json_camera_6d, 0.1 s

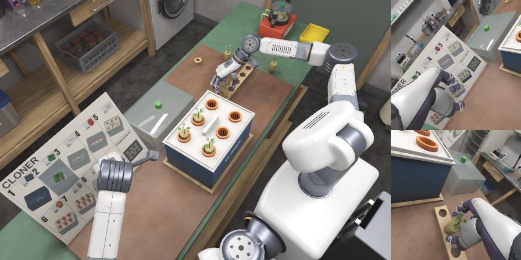R 127 -172 1277, 3 71 71, -98 15 -10, 46, tips 15 16 124, 23 77 126, 6 77 125, -10 40 65, -22 39 60. L -218 140 883, 2 59 81, 52 68 -51, 28, tips 15 -25 125, 23 -69 125, 7 -68 125, -10 -40 66, -21 -39 59. Base. Camera 1022, -1 -57 -82
{"right": {"position": [0.127, -0.172, 1.277], "rotation": [0.171, 0.694, -0.699, -0.985, 0.146, -0.097], "gripper": 0.046, "thumb": [0.015, 0.016, 0.124], "index": [0.023, 0.077, 0.126], "middle": [0.006, 0.077, 0.125], "ring": [-0.010, 0.040, 0.065], "little": [-0.022, 0.039, 0.060]}, "left": {"position": [-0.218, 0.140, 0.883], "rotation": [0.853, -0.430, 0.296, 0.522, 0.684, -0.510], "gripper": 0.028, "thumb": [0.015, -0.025, 0.125], "index": [0.023, -0.069, 0.125], "middle": [0.007, -0.068, 0.125], "ring": [-0.010, -0.040, 0.066], "little": [-0.021, -0.039, 0.059]}, "base": [0.000, 0.000, 0.000]}

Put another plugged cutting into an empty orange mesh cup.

{"right": {"position": [0.127, -0.173, 1.276], "rotation": [0.171, 0.695, -0.699, -0.985, 0.145, -0.096], "gripper": 0.044, "thumb": [0.015, 0.018, 0.125], "index": [0.023, 0.074, 0.126], "middle": [0.006, 0.075, 0.125], "ring": [-0.010, 0.039, 0.065], "little": [-0.021, 0.039, 0.060]}, "left": {"position": [-0.218, 0.141, 0.882], "rotation": [0.853, -0.430, 0.296, 0.522, 0.684, -0.510], "gripper": 0.028, "thumb": [0.015, -0.025, 0.125], "index": [0.023, -0.068, 0.125], "middle": [0.007, -0.069, 0.125], "ring": [-0.010, -0.040, 0.066], "little": [-0.021, -0.039, 0.060]}, "base": [0.000, 0.000, 0.000]}
